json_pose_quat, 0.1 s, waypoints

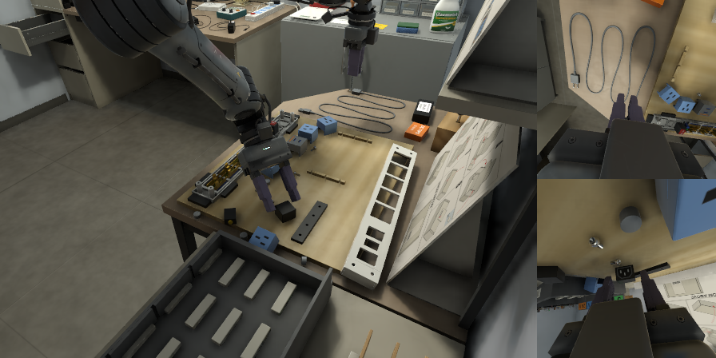R 332 -171 43, 61 -35 -71, 50 87 0, 48. L 301 297 143, 0 0 -100, 0 -100 0, 10. Base. Camera 594 -638 531, -41 66 -63, 86 51 -3
{"right": {"position": [0.332, -0.171, 0.043], "rotation": [0.370, 0.238, 0.892, -0.098], "gripper": 0.048}, "left": {"position": [0.301, 0.297, 0.143], "rotation": [0.001, -1.000, 0.000, 0.001], "gripper": 0.010}, "base": [0.000, 0.000, 0.000]}

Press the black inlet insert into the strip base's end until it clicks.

{"right": {"position": [0.332, -0.171, 0.031], "rotation": [0.370, 0.238, 0.893, -0.098], "gripper": 0.008}, "left": {"rotation": [0.001, -1.000, 0.005, 0.000]}}
